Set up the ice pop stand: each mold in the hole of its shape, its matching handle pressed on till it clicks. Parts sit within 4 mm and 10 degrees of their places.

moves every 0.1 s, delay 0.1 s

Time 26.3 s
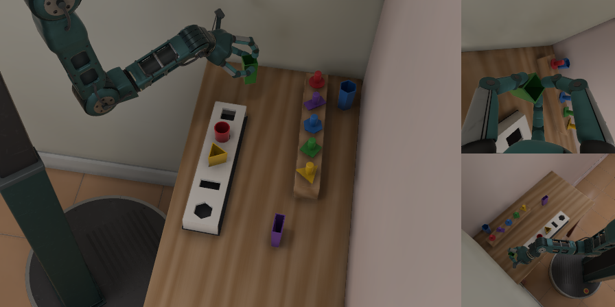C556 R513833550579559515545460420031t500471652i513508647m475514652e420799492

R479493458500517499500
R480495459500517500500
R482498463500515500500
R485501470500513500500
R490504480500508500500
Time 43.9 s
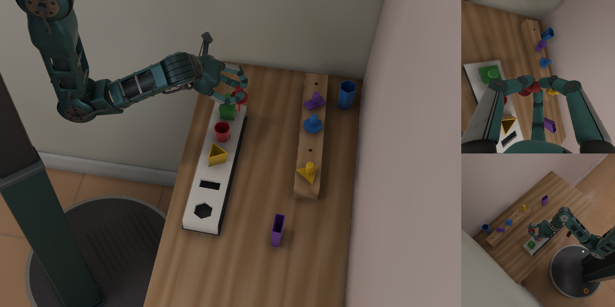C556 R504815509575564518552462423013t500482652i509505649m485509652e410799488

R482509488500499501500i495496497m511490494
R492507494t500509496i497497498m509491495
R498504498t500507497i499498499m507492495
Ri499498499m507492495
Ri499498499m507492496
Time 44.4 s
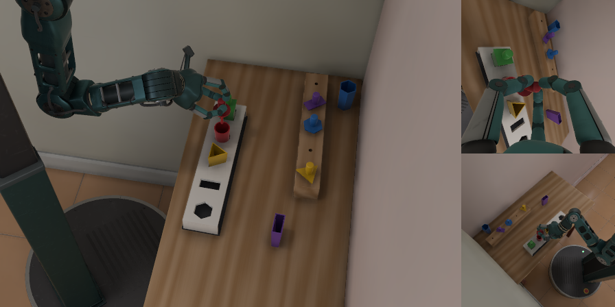C556 R495819503574564520553462424014t500482652i509505649m485509652e401798491

Ri499498499m507492496
R500504500i498498499m507492496
R500512500499500499500i498498499m507492496
R500522500i499498499m507492496
R500530500i499498499m507492496
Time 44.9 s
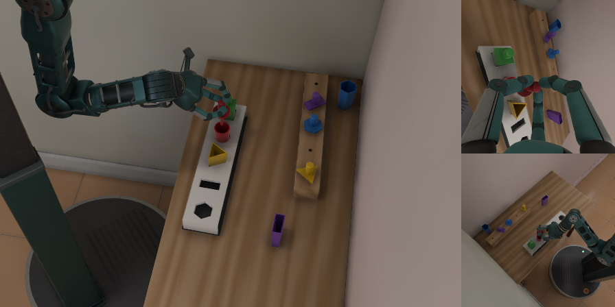C556 R495821503574564519553462424014t500482652i509505650m484509652e400798491

R500531500i499498499m507492496
R499526499t500508496i498497498m508491495
R500519499t500508497i499498499m507492496
R500514500i499498500m507492496
R500512500i499498500m507492496
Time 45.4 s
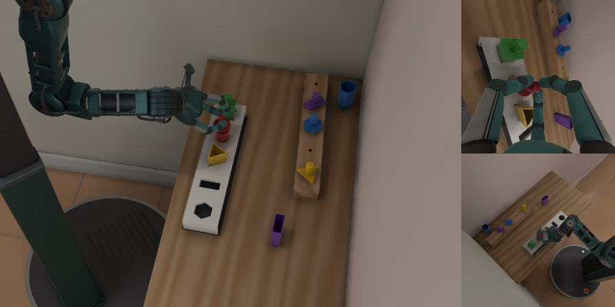C556 R495835503574564519553461424014t500482652i509505649m484509652e397797492

R499512500i499498499m507492495
R498513500i497497498m508491495
R497515500t500508496i495496497m509491495
R498516500i492495495m512493494
R498513500t500509496i489494494m513493494
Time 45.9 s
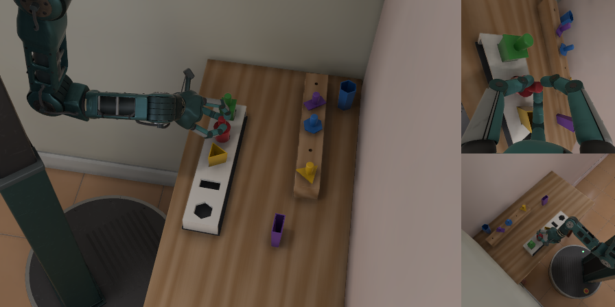C556 R495838503576562519552460424016t500483652i512507651m485509651e397797492

hold
hold
R499506500
R499502500t500507497i492495496m510494496
R500501500t500502499i497498499m503498499
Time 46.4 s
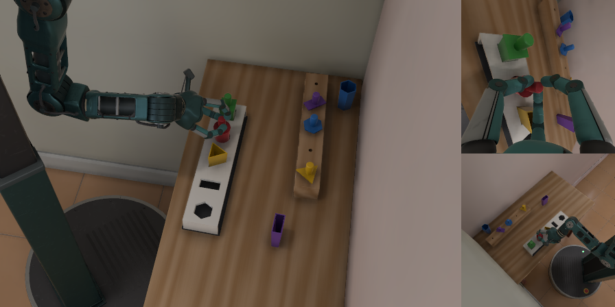C556 R495838503575563519552461424016t500483651i512507650m485509651e397797492

Rt500500499i501500500m500500499
Rt500499500i502501500m499500500
Rt500499500i502501500m499501500
Rt500498500i502501500m498501500
Rt500494500i507504500m495503500
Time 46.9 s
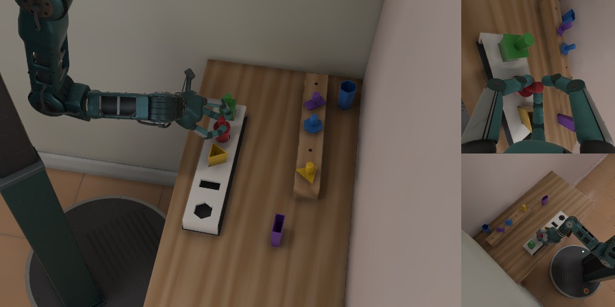C556 R495839503575564519553461424021t500481651i514508651m483510652e397797492

Rt500492500i508505501m494504500
Rt500495501m496503501
hold
R500498501i502501501
R500491501
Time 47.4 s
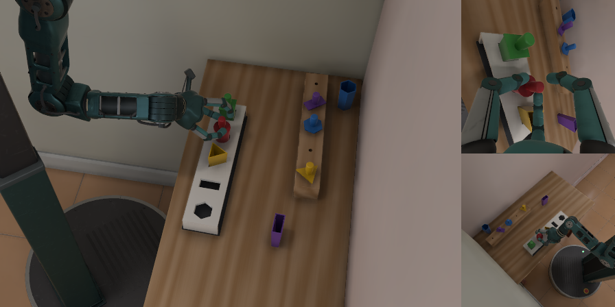C556 R495839503574564519553461424036t500474652i522513652m477513652e397797492

R501481499
R506470495500501500500
R513465490500503499500t500497500i503501500m497501500
R525473480500505499500t500491500i507504500m493504500
R536487471500507498500t500486500i512507500m488507500
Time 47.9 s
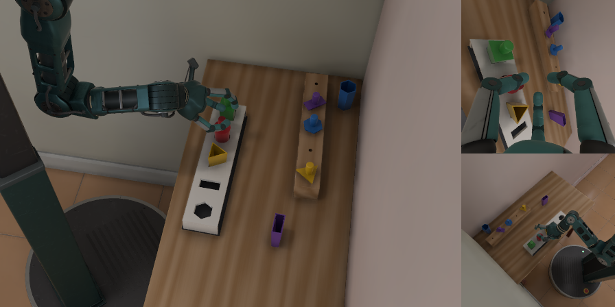C556 R499826500575564517550461423039t500472652i524514652m476514652e400798491

R542499466501509498500t500489500
R543507466501509498500
R542511466500509498500
R540512466500509497500
R536513470500508498500
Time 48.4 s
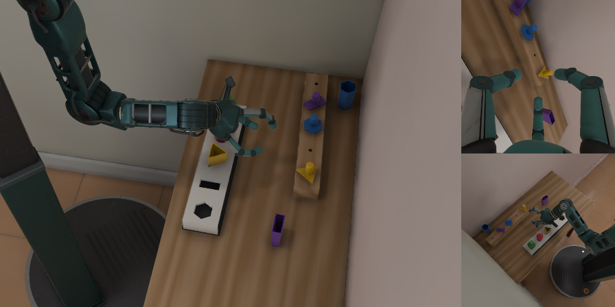C556 R521827482579561506537460416064t500459652i535520652m465520653e419799487

R530514475500506498500
R520513484500504499500
R510511491500503499500
R503506497
hold
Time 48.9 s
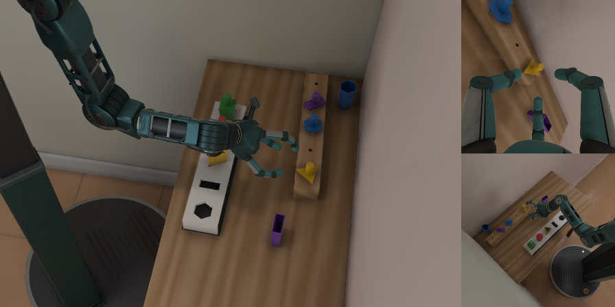C556 R532834472581559499528460413065t500459652i535520652m465520653e429797482

hold
hold
B501500501
B506500509
B516500523
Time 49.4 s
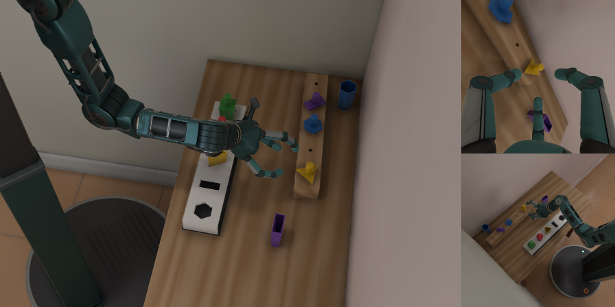C556 R532834473581559499528460413065t500459652i535520652m465520653e429797482

R501501502 B528501537
R503502504499500501500 B538501545
B545501553
B548501560
R500500501 B548501563
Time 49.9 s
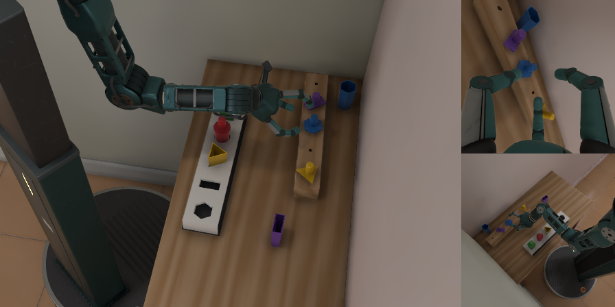C556 R545834510579559514545459420065t500459652i535520652m465520653e440797497

B544501560
B537501552
B528500540
B517499523
R499499496
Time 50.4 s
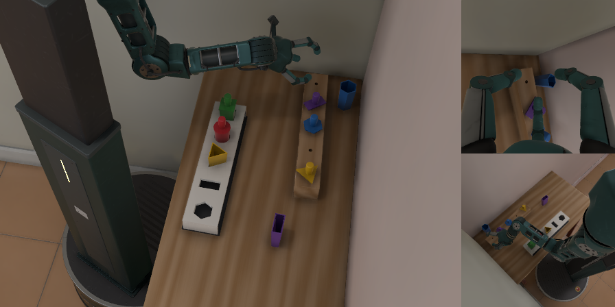C556 R552834551575559529559459430065t500459652i535520652m465520653e452797519

hold
hold
hold
hold
hold
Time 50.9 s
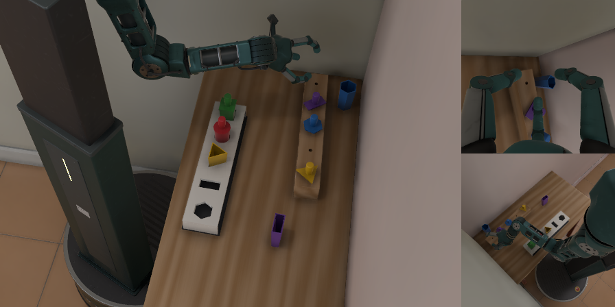C556 R552834550575559530559459430065t500459652i535520652m465520653e453797520

hold
hold
hold
R505495498 B500500500
R514492496
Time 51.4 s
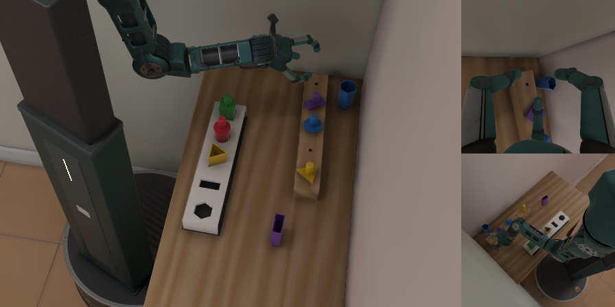C556 R552834551575559530559459431065t500459652i535520652m465520653e453797521

R527494491
R539498487
R546502484
R547505483
R542508485500501500500
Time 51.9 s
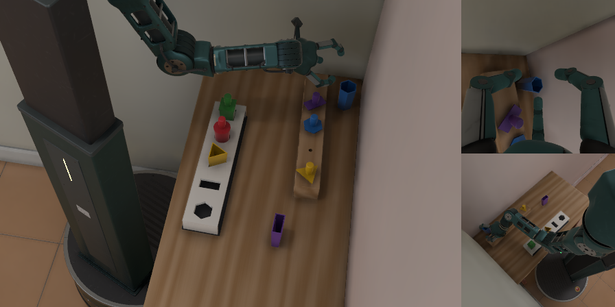C556 R570832545575559530560459431065t500459652i535520652m465520653e468793519

R534509488
R521510493
R511509496
R503506498500500500500
R500502499
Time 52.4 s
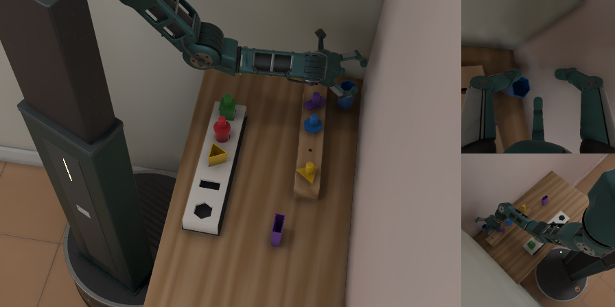C556 R583837540575559529559459430065t500459652i535520652m465520653e484784516

hold
hold
R500507501
R501515502
R501519501
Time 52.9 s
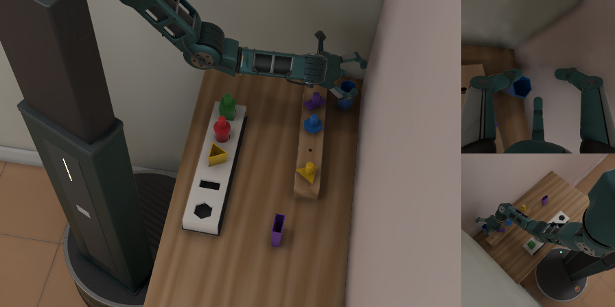C556 R583839540575559530559459430065t500459652i535520652m465520653e485784516

R500518501t500503500i498499500m503499500
R500515500t500508500i493496500m507496500
R499512500t500512500i490494500m511494500
R499507500t500502500i499499500m502499500
Rt500504499i495497498m506497498
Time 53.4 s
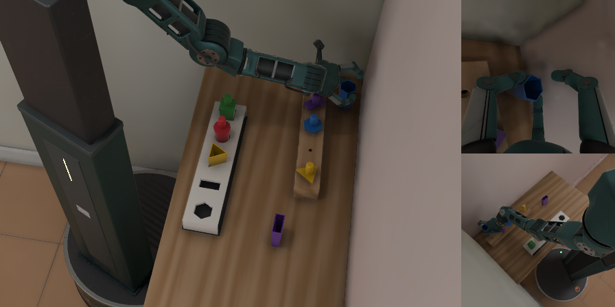C556 R583847540575559530559459430049t500468653i528516653m471517653e488781516

Rt500507497i492495496m510494496
Rt500510497i488493496m512493496
R500498500
R500490500t500510497i494497499m512493496
R500481499
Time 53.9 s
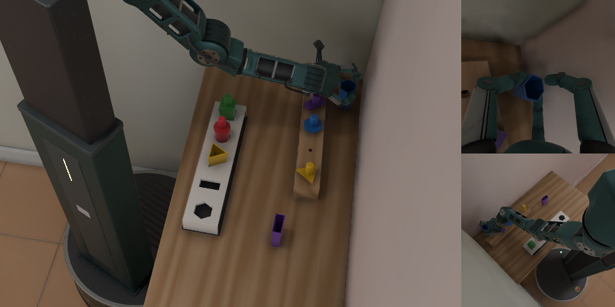C556 R583847540575559530559460430039t500468652i518510649m473516652e489781516

R498467497500502500500
R494457494499504501500
R487451489499507501500
R481453484498511502500
R475460478497514502500
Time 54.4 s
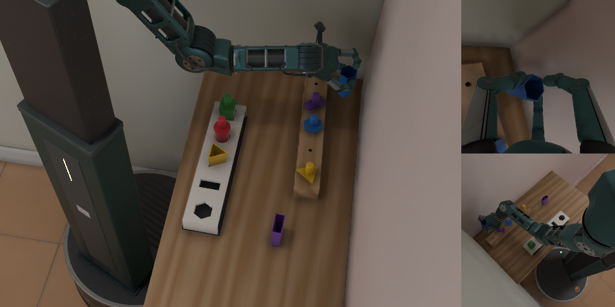C556 R579827537576560523554460426038t500468652i516509648m473516652e480787516

R472468475497517503500
R470477473497518503500
R470484472497518503500
R470491472497519503500
R471494473496519503500
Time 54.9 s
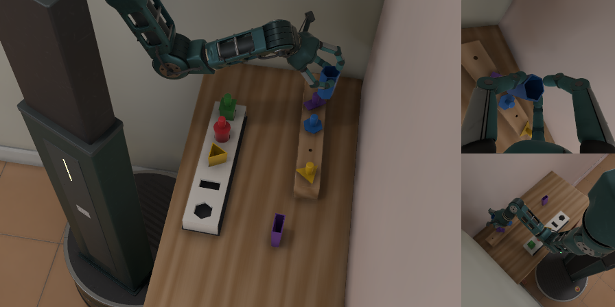C556 R564814522576565496532458415038t500468652i516509648m473516652e466794517

R471497473496519504500
R471499473496519504500
R471501472497518503500
R470502472497518503500
R470502472497519502500
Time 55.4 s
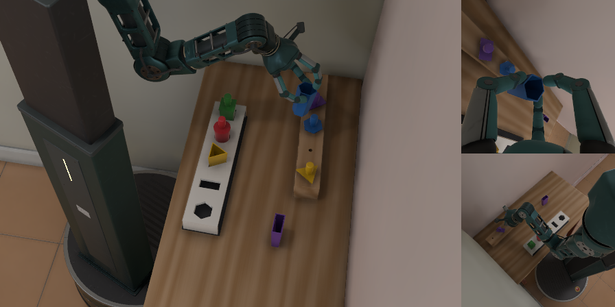C556 R548813507565569468505454412038t500468652i516509648m473516652e455797518

R470502472497519502500
R470503471497519501500
R470503471497519500500
R470503471497519499500
R470502472498519499500
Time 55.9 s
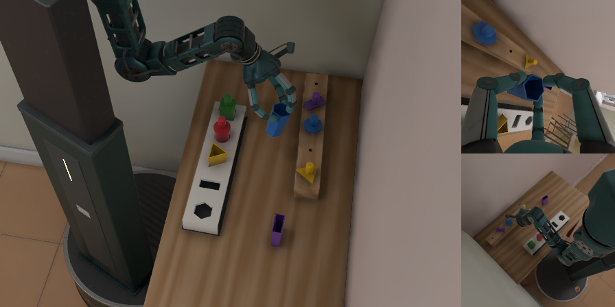C556 R531814491549568445476449417038t500468652i516509648m473516652e443799519

R471502473498519498500t500510497m511492496
R472502473498519497500m511492496
R472503473498519496500m511492496
R473503474499519496500m511492496
R473503474499519496500m511492496
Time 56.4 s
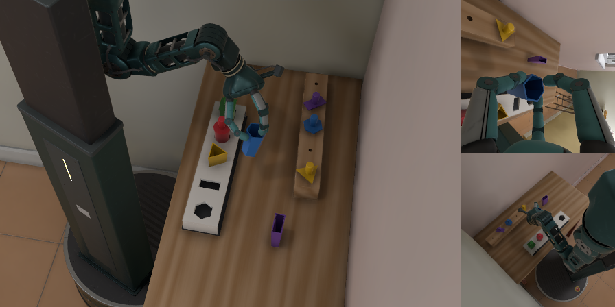C556 R515816476530564429447449432038t500469652i516509648m473516652e433799521

R474503474498519496500m511492496
R474504474498519496500m511492496
R473505474498518496500m511492496
R473506474498518496500m511492496
R473508473498519496500m511492496
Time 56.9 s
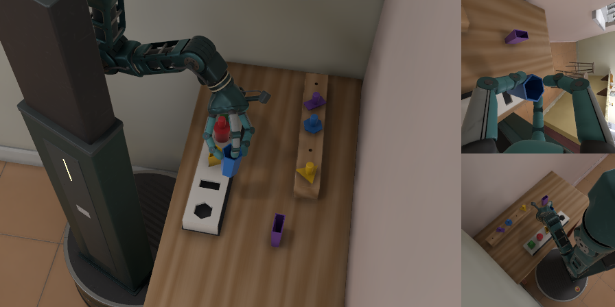C556 R500818462509561421424453455038t500469652i516509648m473516652e426798525

R473510473499519496500m511492496
R473513474499518496500m511492496
R476518476498516496500m511492496
R480522480498513497500m511492496
R487520488499508498500m511492496
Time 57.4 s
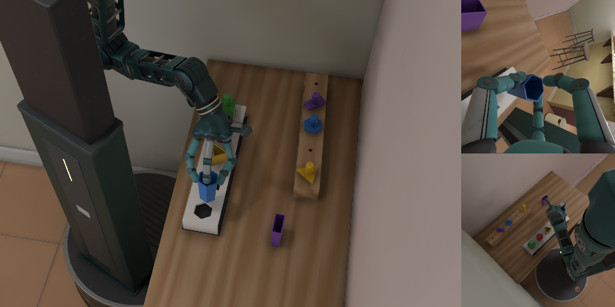C556 R486825449487559420411458483038t500469652i516509648m473516652e425798528

R494515495500504499500m511492496
R498508499m511492496
R500503500m511492496
Rm511492496
Rm511491496
R500501500m511491496
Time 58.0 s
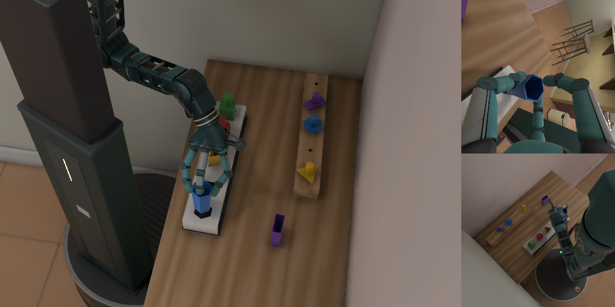C556 R483831446484559421409459489038t500469652i516509648m473516652e424798529

R500507499500500499500m511491496
R500515499m511491496
R500521500m511491496
R500523500m511491496
R500522500500499500500m511491496
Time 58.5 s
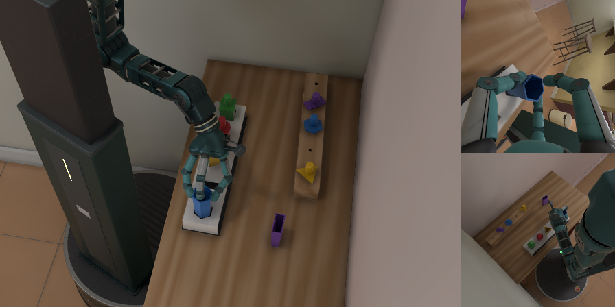C556 R484837446484559421409460489038t500469652i516509648m473516652e424798530

R500520500m511491496
R500516501m511491496
R500511500t500507498m508493497
R500506500t500503499m503498499
Rt500499500m499500500
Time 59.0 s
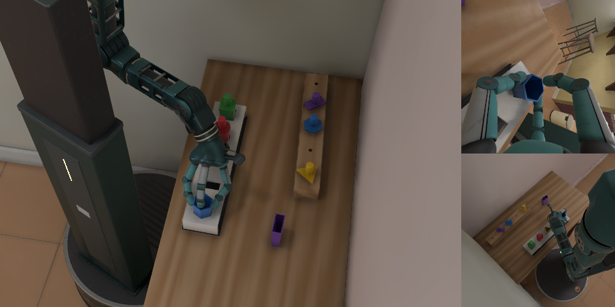C556 R483846446485559421409460488038t500468652i516509648m473516652e424798530

Rt500499500i501501500m499501500
Rt500498500i502501500m499501500
Rt500498500i503502500m498501500
Rt500494500i508505501m495503500
Ri512507503
Rt500497500i512507503m498501500
hold
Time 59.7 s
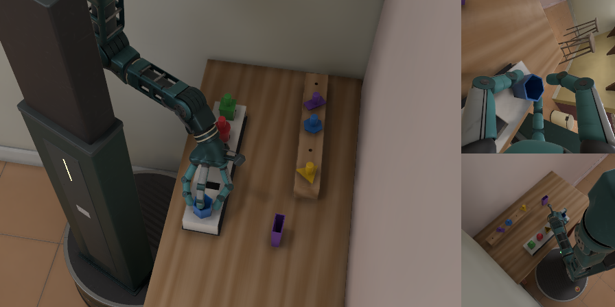C556 R483846446485559421409460488052t500462652i523514649m467519652e424798530

Rt500501500i505503501
Ri503502501
hold
hold
R500491500
R501482500501499500500
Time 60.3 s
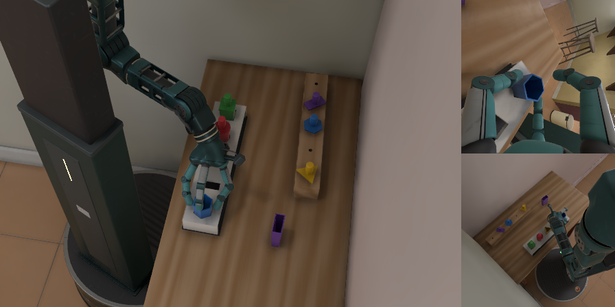C556 R483846446485559421409460488059t500462652i533519652m467519652e424798530

R505474499502496502500
R510472497502492504500t500497500i503502500m497502500
R515478495503488506500t500492500i507504500m493504500
R518486494505486507500
R520491494505484508500
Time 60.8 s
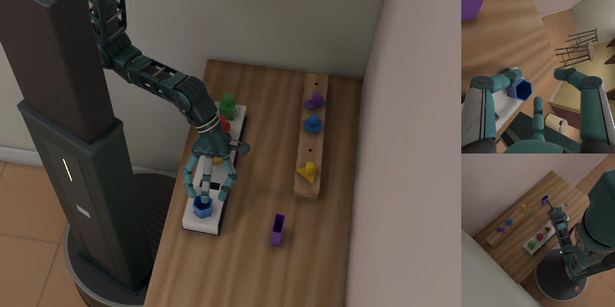C556 R487834445490561421413456477065t500459652i535520652m465520652e427798528

R521494494505483508500
R521497494505483508500
R520497494506484508500
R520498494505483507500
R520498494505482506500
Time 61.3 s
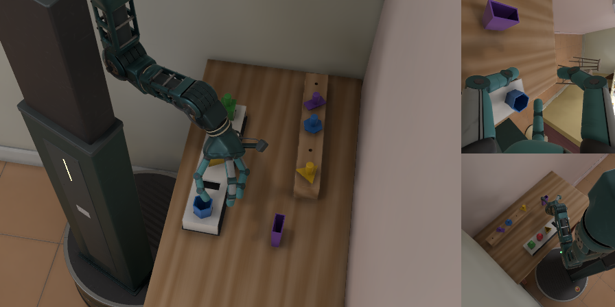C556 R498832442504568427431448449075t500454652i539523652m460523652e437799519

R520498493504482504500
R520498494504482502500
R519499494504482499500
R518499494503482498500
R516499494502482496500
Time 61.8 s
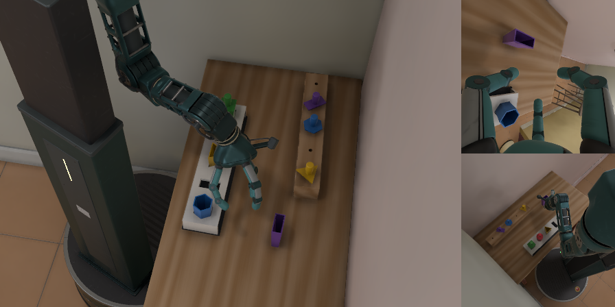C556 R510831439523574436456450426075t500454652i539523652m460523652e446798510

R516499495502481495500
R515499495503482494500
R515499494503482494500
R515500494502482494500
R516502494502482493500
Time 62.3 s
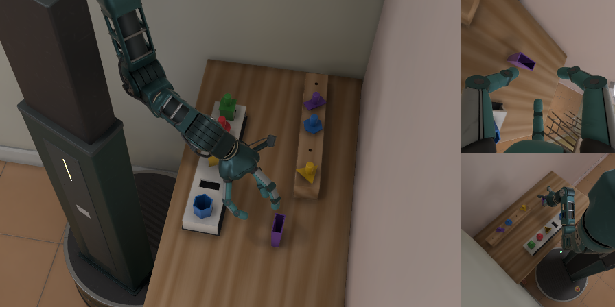C556 R519830437549573452479456413075t500454652i539523652m460523652e450796502

R516503495502482493500
R516504494502482494500
R516508494502483494500
R515511494503484494500
R510513496502488496500
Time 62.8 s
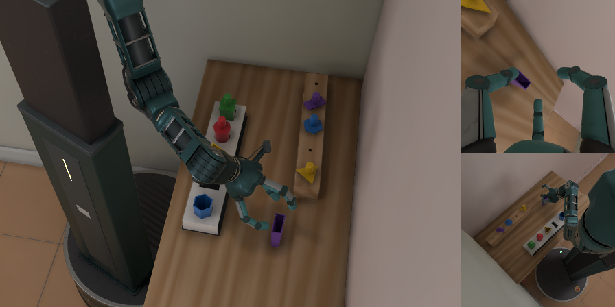C556 R528832434569567474503460408075t500454652i539523652m460523652e455791490

R505512498501493498500
R501508500
hold
R500500501
hold
